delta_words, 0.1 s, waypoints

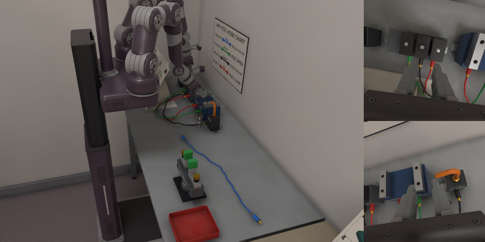R 119 713 1430, 61 74 30, 30 13 -95, 30. L 54 715 1700, 17 97 15, 31 9 -95, 30. Base. Camera 897, 1 53 85, 100 -2 0

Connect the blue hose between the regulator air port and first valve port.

R right 2 down 1 near 1 tipaway 0 L right 2 down 1 near 1 tipleft 1 B521470501
